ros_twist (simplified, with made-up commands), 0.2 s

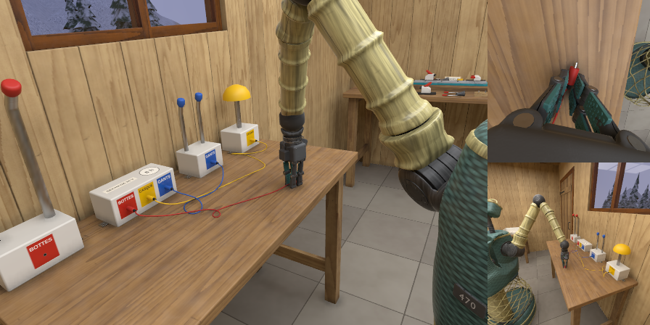R 226 -670 19, 0 -1 -100, -28 96 -1, 13. Base. Camera 662 320 548, -23 -89 -38, -95 28 -8

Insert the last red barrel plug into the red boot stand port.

twist: {linear: {x: 0.019, y: 0.003, z: 0.072}, angular: {x: 0.00, y: 0.00, z: 0.00}}
gripper: {position: 0.000}
cmd_vel: {linear: {x: 0.000, y: 0.000}, angular: {z: 0.00}}
